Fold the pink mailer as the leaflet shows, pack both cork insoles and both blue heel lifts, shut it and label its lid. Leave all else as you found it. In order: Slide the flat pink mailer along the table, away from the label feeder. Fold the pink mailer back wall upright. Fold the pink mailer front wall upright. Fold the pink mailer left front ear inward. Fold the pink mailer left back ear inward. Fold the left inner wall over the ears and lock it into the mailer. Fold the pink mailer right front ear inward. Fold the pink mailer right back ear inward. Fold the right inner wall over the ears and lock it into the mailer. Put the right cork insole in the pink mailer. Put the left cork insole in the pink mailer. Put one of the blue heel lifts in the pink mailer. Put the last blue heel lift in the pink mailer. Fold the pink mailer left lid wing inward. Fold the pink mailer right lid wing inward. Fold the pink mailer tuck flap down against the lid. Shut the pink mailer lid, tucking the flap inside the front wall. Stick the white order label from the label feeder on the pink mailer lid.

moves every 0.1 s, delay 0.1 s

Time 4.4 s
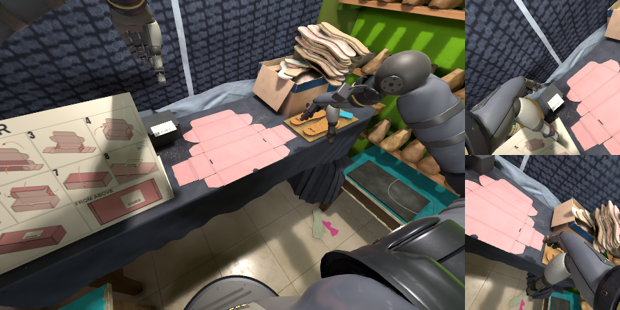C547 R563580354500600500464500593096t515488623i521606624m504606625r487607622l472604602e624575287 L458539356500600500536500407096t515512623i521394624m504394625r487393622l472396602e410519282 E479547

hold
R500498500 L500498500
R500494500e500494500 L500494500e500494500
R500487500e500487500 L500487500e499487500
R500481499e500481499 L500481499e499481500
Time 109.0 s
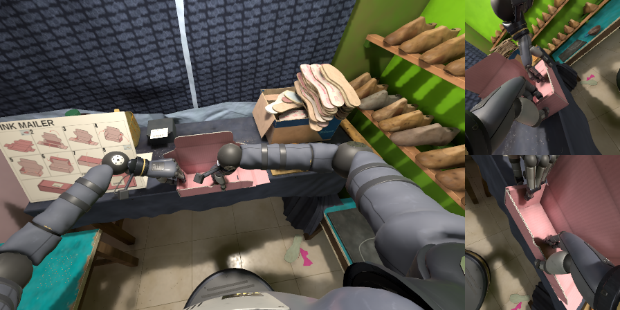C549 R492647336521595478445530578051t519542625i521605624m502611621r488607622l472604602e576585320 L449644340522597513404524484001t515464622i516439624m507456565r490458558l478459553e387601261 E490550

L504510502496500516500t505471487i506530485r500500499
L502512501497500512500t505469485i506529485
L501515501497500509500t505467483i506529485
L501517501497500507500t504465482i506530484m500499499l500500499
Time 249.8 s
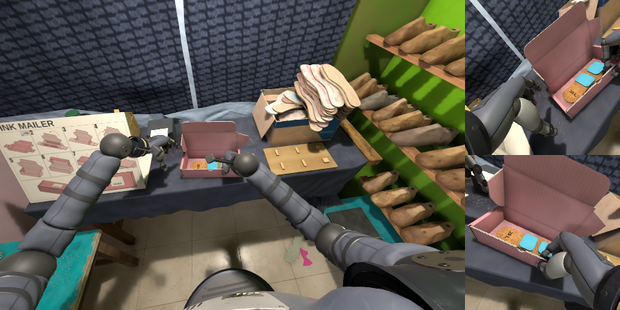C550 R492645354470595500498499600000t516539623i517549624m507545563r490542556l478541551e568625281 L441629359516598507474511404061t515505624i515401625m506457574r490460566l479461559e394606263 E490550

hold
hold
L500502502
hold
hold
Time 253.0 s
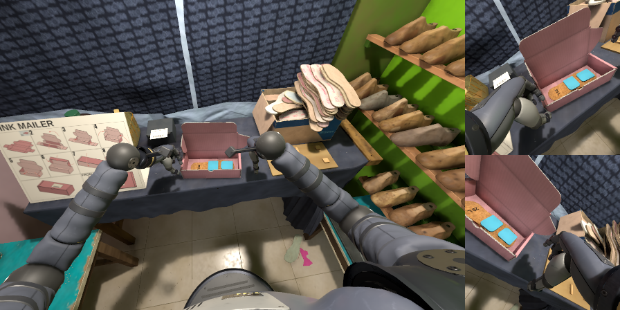C550 R522627355509599504485497599061t515495624i515598625m507544574r490540565l479539559e585614291 L451630347529596499495501400017t515475625i515431626m506456574r490460566l478461560e397612258 E490550

R515500518501498494500 L518507507499498500500
R512500515501498496500 L527511510500495500500
R508500512501499497500 L529512512500495501500
R505501507 L523509509500496501500
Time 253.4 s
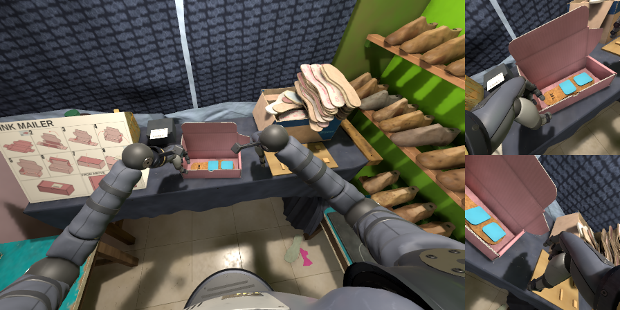C550 R528627362516599506482497598061t515495624i515598625m507544574r490540566l479539559e587611293 L460634351529596500500500400017t515476624i515431626m506456574r490460566l478461560e405615262 E490550

L511503504
hold
hold
hold
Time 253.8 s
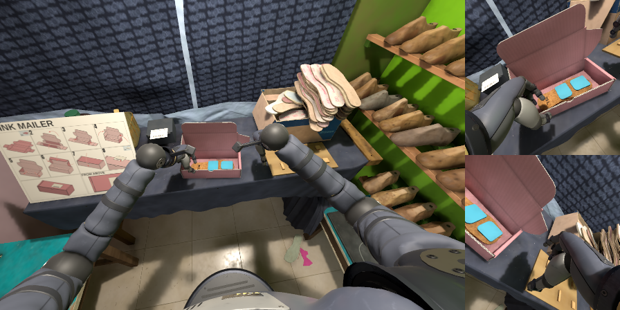C550 R528628363516598506482497598061t515495624i515598625m507544574r490540566l479539559e587610294 L463635352529596501502500400017t515476624i515431626m506456574r490460566l478461560e408615264 E490550

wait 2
L500500499
hold
L500499499
hold
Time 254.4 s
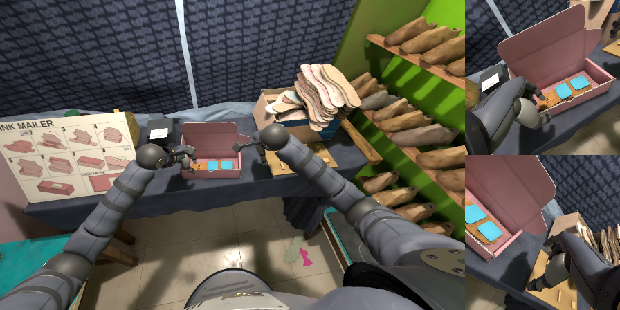C550 R528628363516598506482497598061t515495624i515598625m507544574r490540566l479539559e587610293 L463635352529596501501500400017t515476624i515431626m506456574r490460566l478461560e408616263 E490550

hold
L502509500t500496500i500505500
L505517499t500495500i500506500
L507521498t500495500i500506500
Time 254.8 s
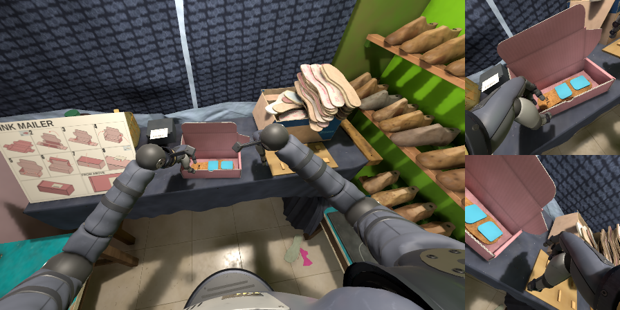C550 R528628363516598506482497598061t515495624i515598625m507544574r490540566l479539559e587610293 L464637352529596501501500400015t515474624i515432626m506456574r490460566l478461560e408617262 E490550

L506519499t500496500i500507500
L503512499t500496500i500507500
R500499501 Lt500496500i501507500
R500499507499499500500 L500500500t500496500i501507500
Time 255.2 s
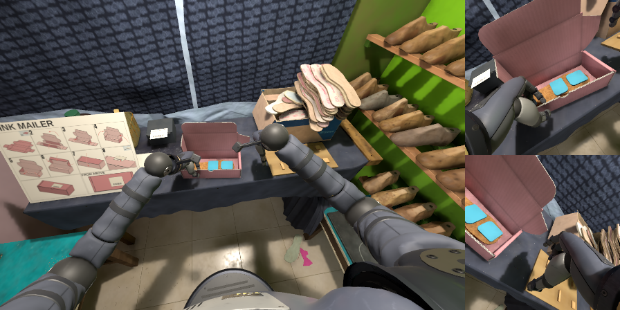C550 R528628363516598506482497598061t515495624i515598625m507544574r490540566l479539559e587610294 L466643351529596501501500400005t515469624i516441626m506456574r490460566l478461560e410618261 E490550

R499499514498498501500 Lt500496500i501507499
R498499518498497502500 Lt500496500i501506499
R496499518497497502500 Lt500496500
R491499513496495505500 Lt500495500i500501500
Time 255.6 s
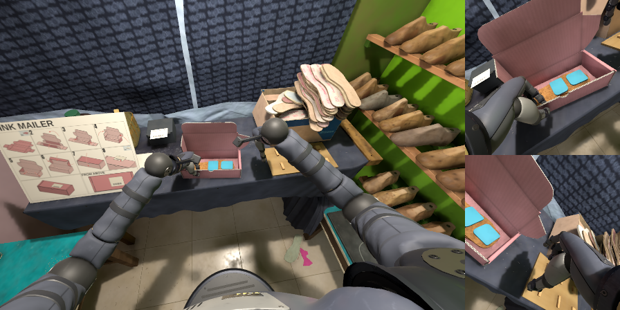C550 R527627368515599504479500598061t515495624i515598625m507544574r490540566l479539559e585609297 L466643351529596501501500400000t515464624i517448626m506456574r490460566l478461560e410618261 E490550

R485499507495493507500 L500501499t501494498i501507498
R483500504496493508500 L500504500t502479491i504522489m500500497r500500498l501500498
R484500501496494508500 L500508500t504467482i507535478r500500497
R490500489497497507500 L500511500t505463478i509537474m500500497l501500497
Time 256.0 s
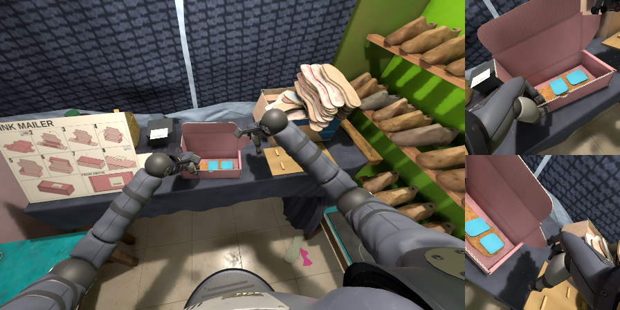C550 R521627372505600498470503595061t515495624i515598625m507544574r490540566l479539559e582608299 L466644352529596501502501400000t516462624i517450625m506456573r490460565l479461559e410618261 E490550

R496500476498499506500 L500513499t505462479i508536476m500500497r500500497
R495502472499500508500m499500501 L500513499m500500497r500500497l501500498
R490504476500501511500 L500513499m500500497r500500497l500500498
R482506483502502513500 Lm500500497r500500497l500500498
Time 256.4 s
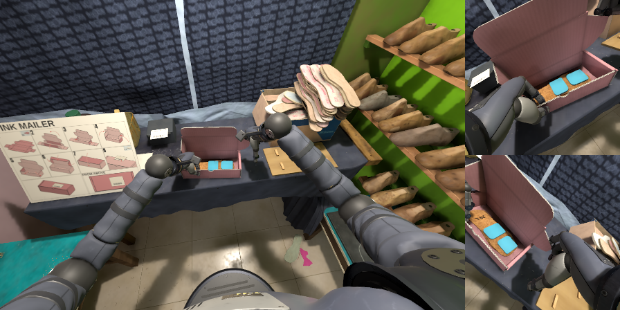C549 R518627364495600496468502595061t515495624i515599625m507544574r490540566l479539559e584611295 L466644353529596502502502400000t516462623i517451625m506456570r490460562l479461556e410619261 E490550

R476506489504503514500
R471506497506504514500i503498501 Lm500500497r500500497l500499498
R471506504508506512500
R474506510509507510500i505499501 Li508536475m500500497r500499498l500499498
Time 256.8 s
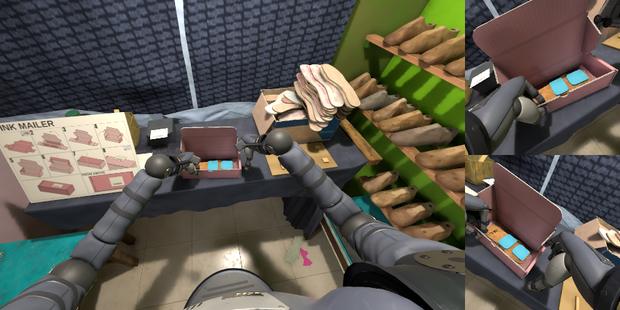C550 R509629359476597503474491596061t515495624i512599625m506544575r490540566l479539559e582618286 L465644353529596502502502400000t516461623i517451625m506456567r491460559l479460554e410619261 E490550

R481506514509508507500
R489505514506506505500
R494504512504504503500i501503499 Lm500499498r499499499l500499499
R498503511
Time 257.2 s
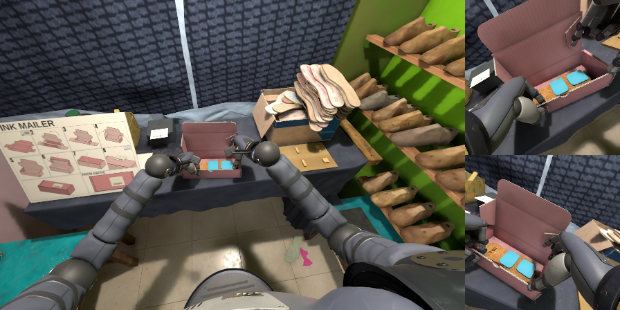C549 R501631364466592518486476596060t515495624i517595626m506544575r490540566l479539559e575624281 L466644353529596502502502400000t516461623i517451625m506456564r491459557l479459552e410619261 E490550

R498502509502501501500i500505499
R499502507i500506499 Lr500498499
Ri500507498
R500501504i500508498
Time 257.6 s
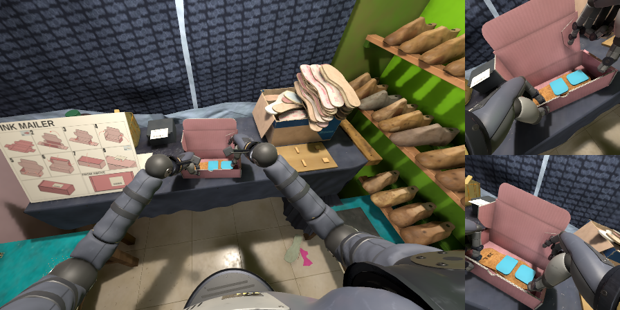C549 R500631367465591521488474596059t515495624i516594626m506544575r490540566l479539559e574624281 L466644353529596502502502400000t516461623i517451625m506455562r490458556l478458551e410619261 E490550

R500501502499500499500i499508498
R503499496497499498500i499509498
R506497490494498496500i499509498e508495506
R510497486493497493500e511493509
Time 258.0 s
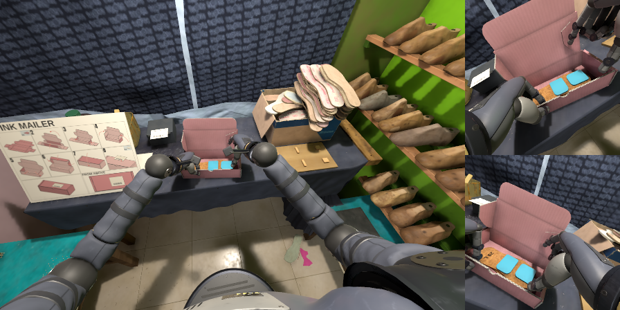C550 R501631365466592518487477596061t515495624i516599625m506544575r490540566l479539559e575623282 L466644353529596502502502400000t516461623i517451625m506455562r490457556l478458551e410619261 E490550

R513497486492496491500i499504499
R520498491494494491500i499501499
R526498498497493491500i499499500
R527499501498493492500i500498500
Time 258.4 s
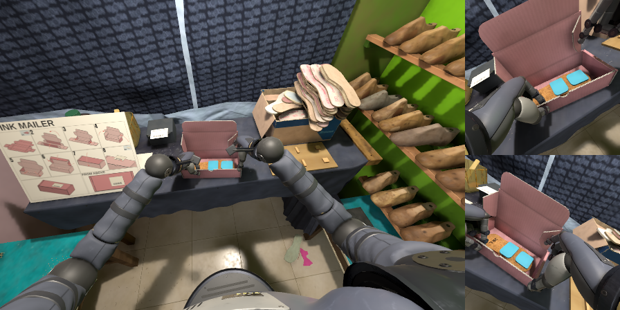C550 R508629359477597508478487597063t515495624i515603624m506544575r490540566l479539559e583619285 L466644353529596502502502400000t516461623i517451625m506455562r490457556l478458551e410619261 E490550

R522500502499495494500i500496501
R512500502499497496500
Ri500497501
R500501502
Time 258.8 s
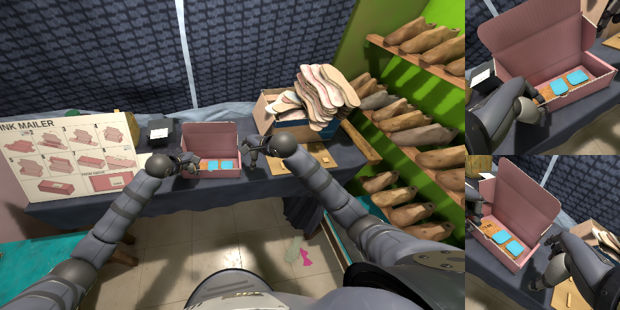C550 R516628359484599506471490595061t515495624i515599625m506544575r490540566l479539559e587616285 L465644353529596502502502400000t516461623i517451625m506455562r490457556l478458551e410619261 E490550

hold
hold
hold
R500502502
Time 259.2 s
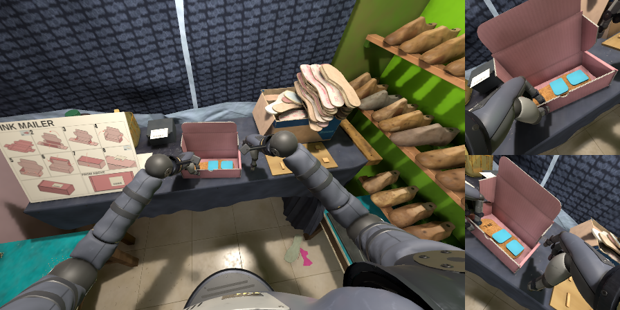C550 R516629359484599506471490595061t515495624i515598625m506544575r490540566l479539559e587616285 L466644353529596502502502400000t516461623i517451625m506455562r490457556l478458551e410619261 E490550

R500503503
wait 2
R499501502
hold
R501499502t500506500i500493500
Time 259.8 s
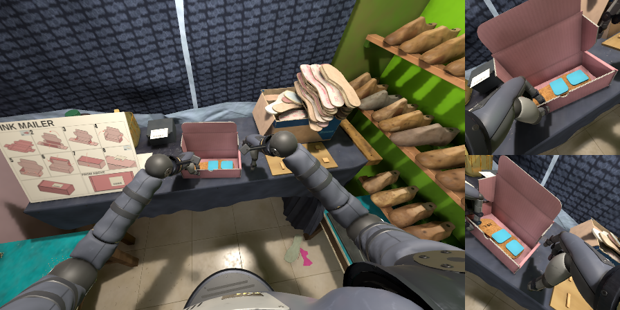C550 R516629359484599506471490595061t515495624i515598625m506544575r490540566l479539559e587616286 L466644353529596502502502400000t516461623i517451625m506455562r490457556l478458551e410619261 E490550

R503494502t500512500i500488500
R505487503i501489500
R505480504t500511500i501489500
R503474506t500511500i500488500
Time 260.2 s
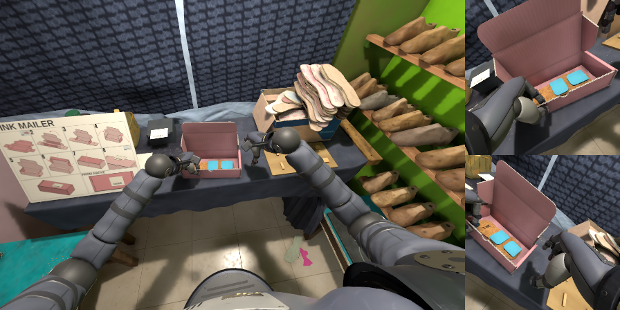C550 R518623360484599506471490595043t515507625i515585625m506544575r490540566l479539559e588614288 L466644353529596502502502400000t516461623i517451625m506455562r490457556l478458551e410619261 E490550

R497468511497502501500t500511500i500488500
R492464516495505503500t500510500i500488500
R490461520493507504500t500509500i500493500
R489462520492508504500t500509500i500495500
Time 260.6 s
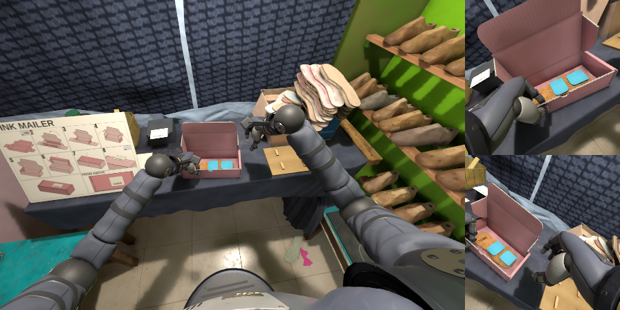C550 R516608365480598501478495597023t515520625i516571626m506544574r490540566l479539559e581609299 L466644353529596502502502400000t516461623i517451625m506455562r490457556l478458551e410619261 E490550

R489469517493508504500t500500499i500496499
R488479514496508503500t501512497i502484496m501500498r500501499l500500499
R485489513498508501500t500501500i500499500m501500500r500500501l500500501
R481495516499507500500t501514497i501489497m500500498r500500499l500500499
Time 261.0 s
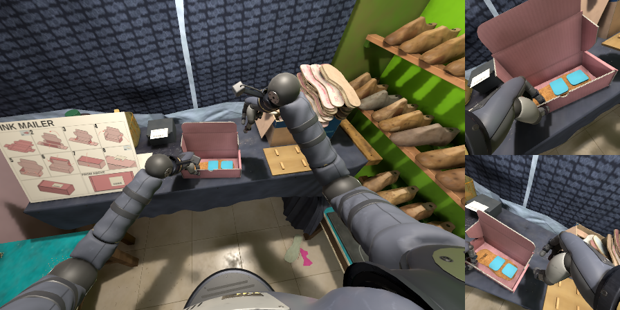C550 R511598370476597497488501599011t515527623i517562624m506544574r490540565l479539559e574604308 L466644353529596502502502400000t516461623i517451625m506455562r490457556l478458551e410619261 E490550

R476498520500506500500t499497501i498506502m500500501r500500501l500500501
R475499521500505500500t500504499i500497499m499500500r500500499l500500499
R479500518500503500500t499494502i498507502m500500501r500500501l500500501
R486500514500502500500
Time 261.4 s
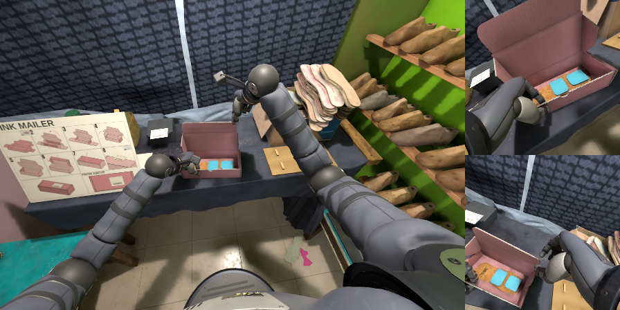C550 R501596378476597498497501600008t515530623i516563624m506543574r490540565l479539559e562599314 L466644353529596502502502400000t516461623i517451625m506455562r490457556l478458551e410619261 E490550

R493501508i499505501
Ri500502500
hold
hold
R498510501t500507500i500496500
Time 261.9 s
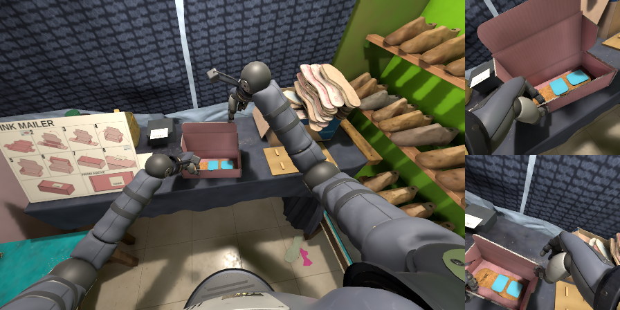C550 R499596380476597498498501600014t515526625i515567625m506544574r490540566l479539560e560598315 L466644353529596502502502400000t516461623i517451625m506455562r490457556l478458551e410619261 E490550

R495518501
R494522501
R494519501t500505500i500496500
R496513501t500505500i500496500
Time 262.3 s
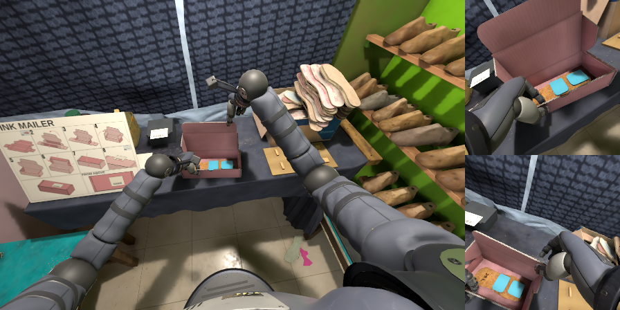C550 R497602379476597498498501600006t515533625i515564625m506543574r490540566l479539560e560602312 L466644353529596502502502400000t516461623i517451625m506455562r490457556l478458551e410619261 E490550

Rt500505500i500496500
R500502502t500505500i500496500
Rt500505500i500496500
Rt500505500i500496500
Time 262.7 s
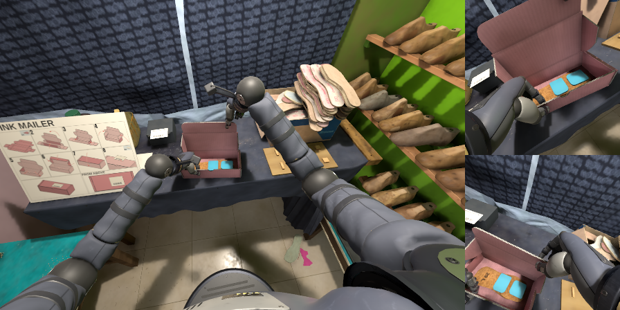C550 R496605379476597498498501600000t515538625i516559625m506543574r490540566l479539560e560602312 L466644353529596502502502400000t516461623i517451625m506455562r490457556l478458551e410619261 E490550

R500501502502500500500t500502499i501495500
R500502501509500500500i501495500
R500503498518501500500t501506498i501496498l500500499
R500504496526501501500t502517494i502487494m500500498r500500498l500500498
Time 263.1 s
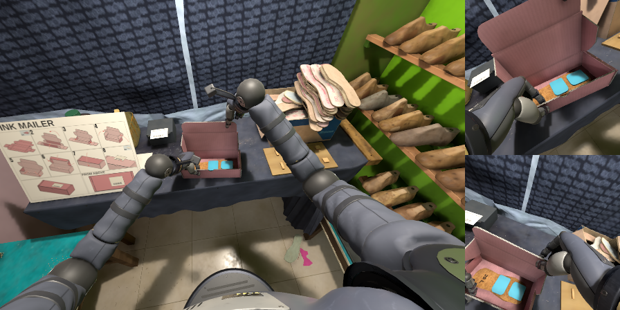C550 R496605379476597508498492600000t515539624i516555626m506543574r490540566l479539560e563606308 L466644352529596502502502400000t516461623i517451625m506455562r490457556l478458551e410619261 E490550

R500504494531500501500t503527489i504478489m500500497r500500497l501500497e526524470
R500504494530499501500t503528487i505474487m500500497
R500504494526499501500m500500497r500500497l501501497
R500504495522500501500t502525488i505472486m500500497r500500497
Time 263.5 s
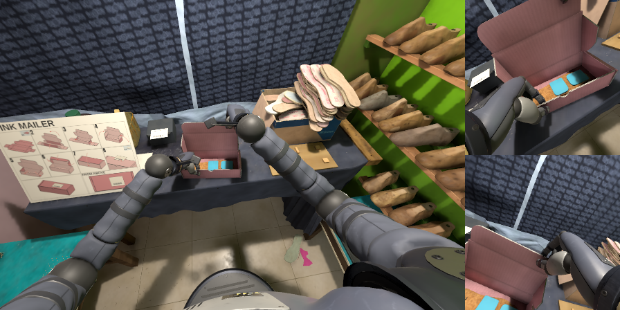C550 R496606378475585547498451587000t516544624i516556625m506544571r490540564l479539557e572615296 L466644353529596502502502400000t516461623i517451625m506455562r490457556l478458551e410619261 E490550

R500503495519500501500i505473486m500500497l501500498
R500504494518500500500m500500497r500500497l500500498
R500505494517500500500e506512478
R500506494515500501500i505472486m500500497r500500497l500500498e504510479
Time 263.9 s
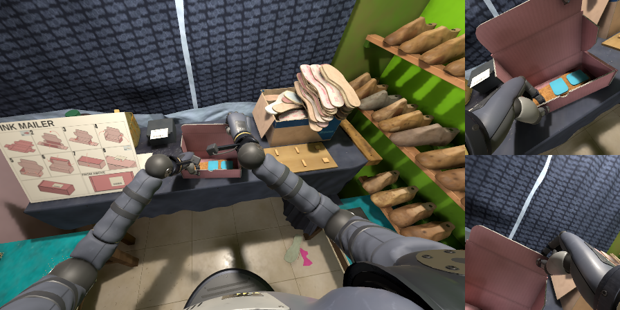C550 R496606375475569568498429571000t516544624i517557626m506544568r490540560l479540554e575621286 L466644353529596502502502400000t516461623i517451625m506455562r490457556l478458551e410619261 E490550

R500507494513500501500e502510479
R500508494511501500500m500500497r500501498l500501498e500509480
R500510495510501500500
R500512496508500500500
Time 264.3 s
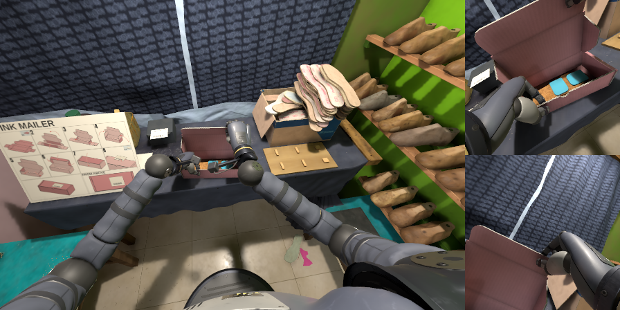C549 R496607372474557578499419558000t516544624i516557626m506544565r491540558l479540553e576624280 L466644353529596502502502400000t516461623i517451625m506455562r490457556l478458551e410619261 E490550

R500514497506500500500t502523489m500501498r499501499l500501499
R500516499505501500500
R500518500504501500500
R500519502503500500500t501520490i506470485r500502499
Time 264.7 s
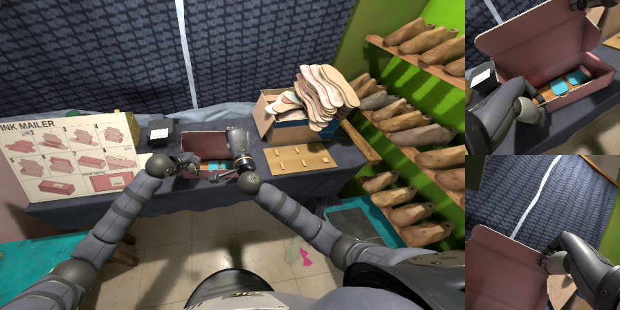C549 R496609369474546585499412548000t516547623i516559626m507545563r490541557l478541551e575627273 L465644353529596502502502400000t516461623i517450625m506455562r490457556l478458551e410619261 E490550

R500519503
R500516504499501499500t501517492
R500513505
hold
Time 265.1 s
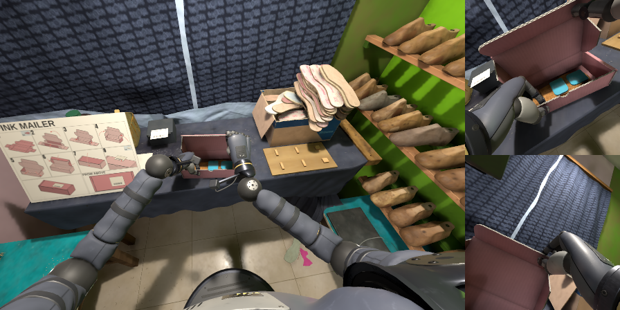C549 R496611368474543587499410544000t515548622i516559626m507545562r490543556l478541551e575627271 L466644353529596502502502400000t516461623i517450625m506455562r490457556l478458551e410619261 E490550

hold
hold
hold
hold
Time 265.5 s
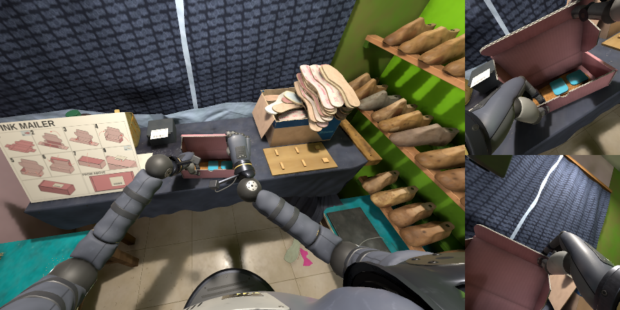C549 R496612368474543587499410544000t515548622i516559626m507545562r490543556l478541551e575627271 L466644353529596502502502400000t516461623i517450625m506455562r490457556l478458551e410619261 E490550

hold
R501514502t501515493i505471487
R501518499t500507497i502486495
R501522497496500500500t500499500i499500500
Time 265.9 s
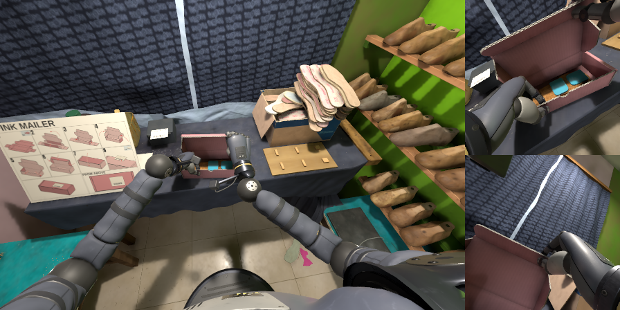C549 R496613367474543586499410544000t515547623i516559626m507545562r490543556l478541551e575628270 L466644353529596502502502400000t516461623i517450625m506455562r490457556l478458551e410619261 E490550

R501523497t500499500i499502500
R501520499496501499500t500498500i500502500
R501517502496501499500t500496500i500500499
R501516504496501500500t500486501i500503498m500500502r500499502l500499502
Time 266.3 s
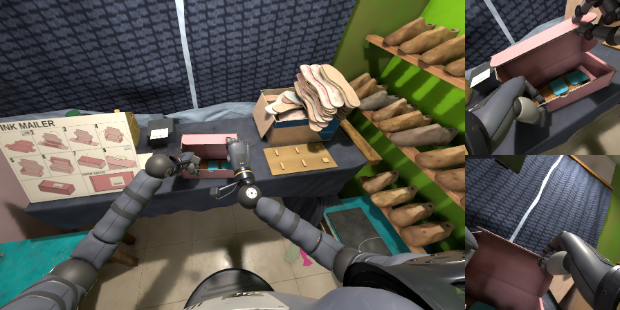C549 R496619365474545585499412547000t515545623i515567627m507545562r490543556l478541551e576628267 L466644353529596502502502400000t516461623i517451625m506455562r490457556l478458551e410619261 E490550

R502515504496501500500t500480501i500508497m500499507r500498506l500498505
R502514505t500482501i501507497m500500507r500499505l500499504
R501513507m500500506r500499503
R501512507t500495500i500498499m500500505r500500502l501499503
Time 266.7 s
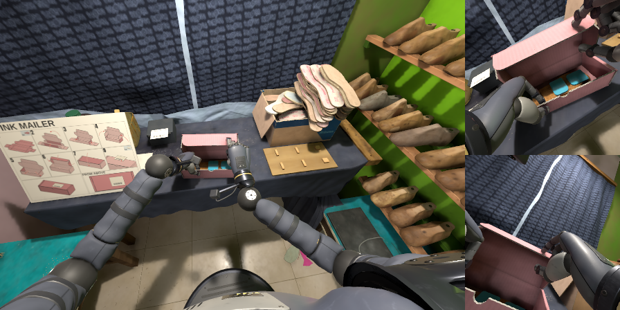C549 R497623365474547584499413549021t515526624i515580624m507544569r490541561l478540555e575629266 L466644353529596502502502400000t516461623i517451625m506455562r490457556l478458551e410619261 E490550

R501512508i500494500m500499505r500500502
R501513508499500500500t500498500i500491500r500500502l501499503
R501512509501500500500i500489501r500500502
R501511508502501500500i500486500r500500502l500500502
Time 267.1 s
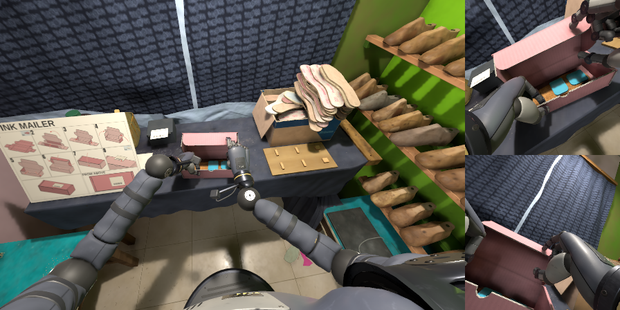C549 R496625366473546584499412548026t515523624i515583624m507543574r490541563l479539558e575628267 L466644353529596502502502400000t516461623i517451625m506455562r490457556l478458551e410619261 E490550

R501511508501501500500i500485500
Ri500484499r500499502
Ri501483499
Ri501485499
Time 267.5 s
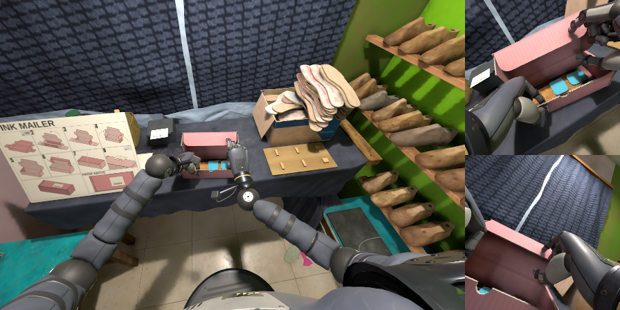C549 R496627367473543586499410544023t515522624i514576625m507543574r490541566l479539560e575628267 L466644353529596502502502400000t516461623i517451625m506455562r490457556l478458551e410619261 E490550

hold
hold
R501505504499501500500
Ri500496499
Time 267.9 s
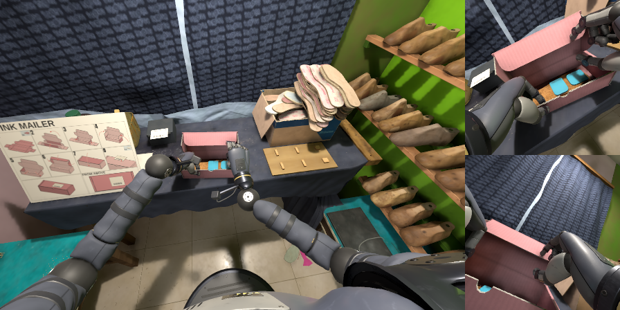C549 R496627367473544586498411545019t515522624i515568625m507543574r490540566l479539560e575628267 L466644353529596502502502400000t516461623i517451625m506455562r490457556l478458551e410619261 E490550

Ri500498499
R502501503497501500500i500499499
R502494500496501500500i500500499
R502487497494501500500i500501500
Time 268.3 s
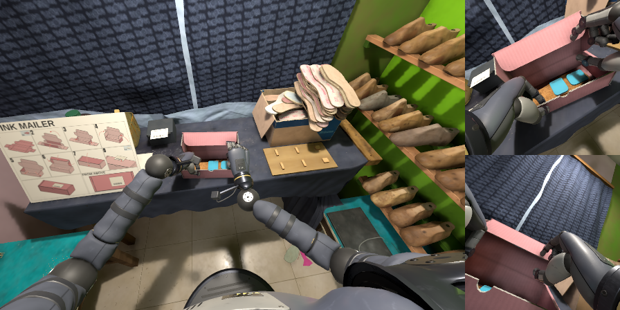C549 R497626367474545585499411546019t515522624i515568625m507544574r490540566l479539560e575629266 L466644353529596502502502400000t516461623i517451625m506455562r490457556l478458551e410619261 E490550

R501483494493501500500i500503500e503500498
R500479494490501500500i500504501e502499503
R499477496487501500500e500497510
R498474501485500500500i500503501e498495521
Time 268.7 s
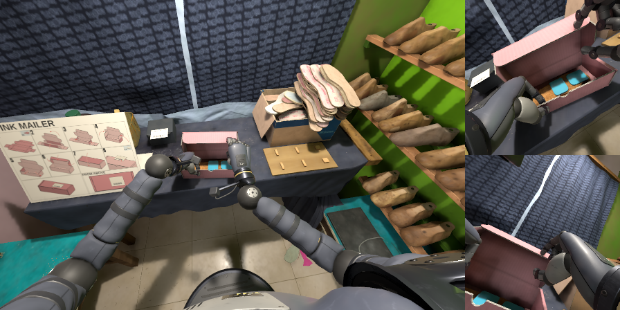C549 R497618363475555580500417556020t515522624i515571625m507544574r490540566l479539560e575628268 L466644353529596502502502400000t516461623i517451625m506455562r490457556l478458551e410619261 E490550

R497472506483500499500e494492532
R497475508484500499500i499499500
R497482508487499499500
R498491506492499500500i500498500
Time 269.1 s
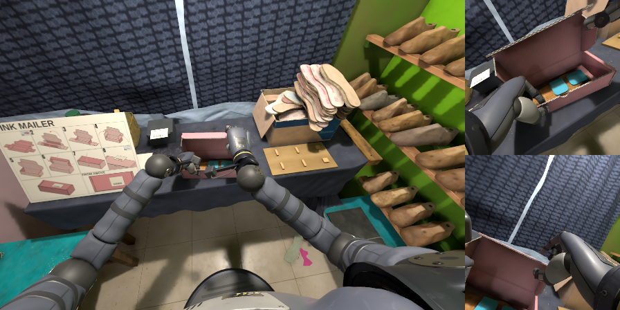C550 R496607364475571566499432573021t515522624i515573625m507544574r490540566l479539560e572625280 L466644352529596502502502400000t516461623i517451625m506455562r490457556l478458551e410619261 E490550

R499497504496500500500
hold
hold
Lt504464480i507535477
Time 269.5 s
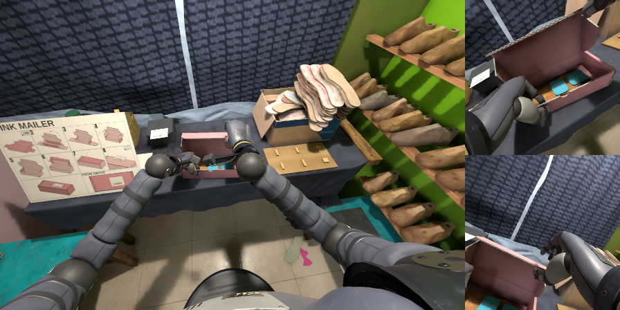C550 R496606365475575562499436577020t515522624i515571625m507543574r490540566l479539560e571624282 L466644352529596502502502400000t516461623i517451625m506455562r490457556l478458551e410619261 E490550

L500508499t501482493i503518492
L500503500t500501500i500499500
L500496499t500502500i500499500
R499500501499500500500 L499488498t500503500i499498500
